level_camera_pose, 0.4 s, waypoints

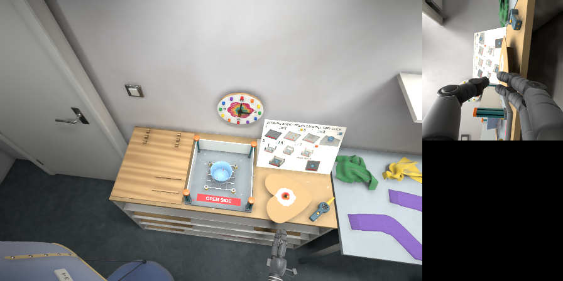R 332 1225 232, 30 0 96, 0 100 0, 13, tips 0 -18 176, 15 18 177, -15 17 177. Base. Camera 1312, 0 85 53, 100 0 0
R583806308530500596500600500013t500500500i500500500m500500500 B500500500

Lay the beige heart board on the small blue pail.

R583806308530500595500600500018t500498501i500502501m500503501
